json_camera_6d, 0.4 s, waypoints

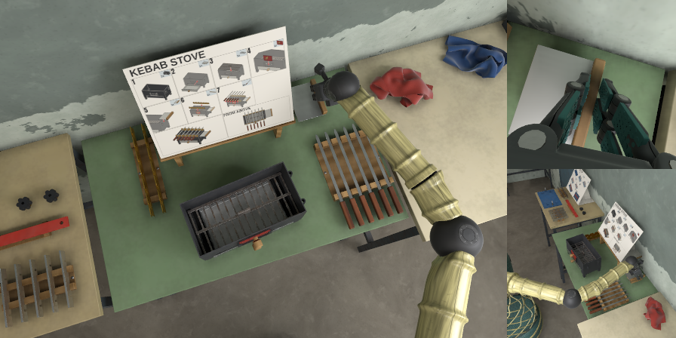R 218 -260 1285, -13 -15 98, 96 -28 9, 16. Base. Camera 1221, 0 -29 -96
{"arm": {"position": [0.218, -0.260, 1.285], "rotation": [-0.259, -0.950, -0.176, 0.957, -0.277, 0.087], "gripper": 0.016}, "base": [0.000, 0.000, 0.000]}

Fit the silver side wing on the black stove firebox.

{"arm": {"position": [0.220, -0.269, 1.234], "rotation": [-0.258, -0.950, -0.178, 0.957, -0.276, 0.086], "gripper": 0.000}, "base": [0.000, 0.000, 0.000]}
